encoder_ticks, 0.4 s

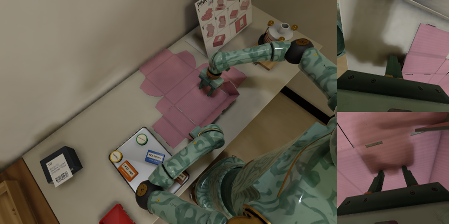R joints 87 32 -95 83 111 -80 -22, 543 -133 17, -2 20 -98, -100 -9 0, 50. L joints 62 30 -81 129 91 -129 52, 365 89 27, 21 2 -98, 97 9 21, 0. Torso joints 265. Base. Camera 286 287 827, 32 -22 -92, -62 -79 -3
3033,2411,969,2997,3309,1133,1803,50,2756,2387,1129,3514,3086,582,2635,0,265,0,0,2048

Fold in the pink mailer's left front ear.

3022,2406,968,2983,3305,1139,1793,50,2758,2366,1183,3410,3033,622,2509,0,265,0,0,2048
